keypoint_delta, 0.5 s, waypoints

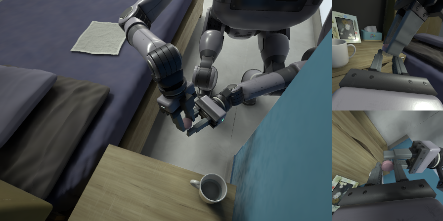R 19 472 260, 21 96 -21, 68 1 73, 34. L 22 504 258, -81 -4 -59, -59 0 81, 29. Camera 600, -7 84 54, 100 8 0

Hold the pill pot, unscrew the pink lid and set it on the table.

R491499464560502564468502564 L501500499507499490492499511
